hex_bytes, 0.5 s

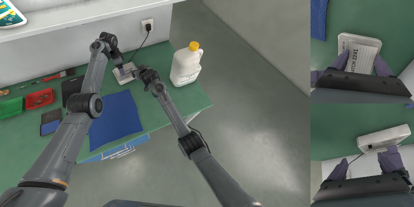R -106 561 494, -37 57 73, -90 -3 -43, 89. L -237 584 519, -1 100 0, -51 -1 86, 76. Base. Camera 645, 0 91 41, 100 0 0

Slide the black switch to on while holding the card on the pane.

8587F698E8008008000DA7F88008AD80080080039D800800800
